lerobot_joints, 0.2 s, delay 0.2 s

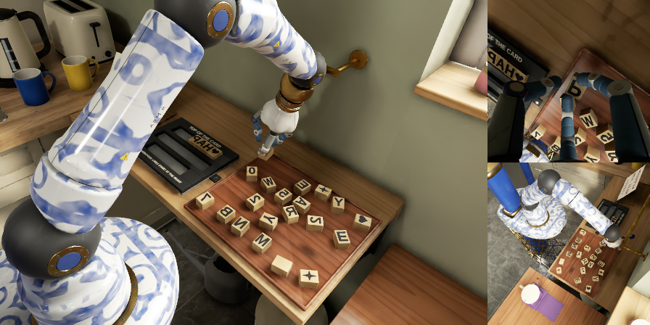R joints 6 38 6 89 20 55 76, 575 71 74, 0 34 -94, 2 -94 -34, 27, tips 0 -19 144, 20 9 146, -21 9 146. Torso joints 583. Base. Camera 20 -359 605, 57 51 -65, 69 -72 4
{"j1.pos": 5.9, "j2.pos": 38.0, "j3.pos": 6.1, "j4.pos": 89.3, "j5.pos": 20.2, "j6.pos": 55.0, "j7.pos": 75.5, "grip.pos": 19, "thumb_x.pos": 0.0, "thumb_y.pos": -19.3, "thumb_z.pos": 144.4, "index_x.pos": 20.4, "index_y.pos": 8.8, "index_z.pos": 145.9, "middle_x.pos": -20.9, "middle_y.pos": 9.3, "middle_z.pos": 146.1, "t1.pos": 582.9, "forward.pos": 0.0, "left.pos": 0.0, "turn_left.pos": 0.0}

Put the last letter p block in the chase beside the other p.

{"j1.pos": 3.2, "j2.pos": 35.4, "j3.pos": 8.2, "j4.pos": 91.3, "j5.pos": 14.3, "j6.pos": 53.8, "j7.pos": 66.0, "grip.pos": 9, "thumb_x.pos": 0.0, "thumb_y.pos": -19.1, "thumb_z.pos": 144.3, "index_x.pos": 13.1, "index_y.pos": 7.5, "index_z.pos": 143.5, "middle_x.pos": -13.7, "middle_y.pos": 7.9, "middle_z.pos": 143.7, "t1.pos": 582.9, "forward.pos": 0.0, "left.pos": 0.0, "turn_left.pos": 0.0}
